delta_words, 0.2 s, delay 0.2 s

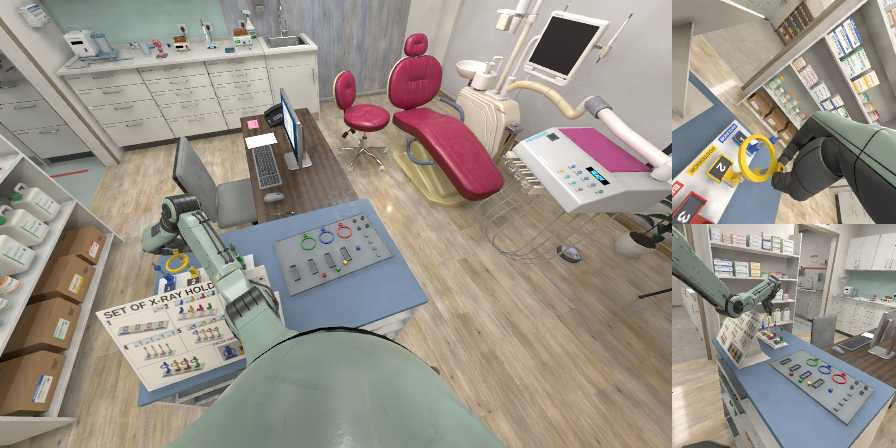R -546 684 448, -11 95 28, -96 -3 -29, 3, tips 19 40 149, 22 71 150, 8 53 83, -14 49 74. Base. Camera 871, 0 77 64, 100 0 0

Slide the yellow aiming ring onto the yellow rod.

R left 5 down 5 away 1 tipaway 0 close 3t501504499i501495499m500500500r500500500 B500500500
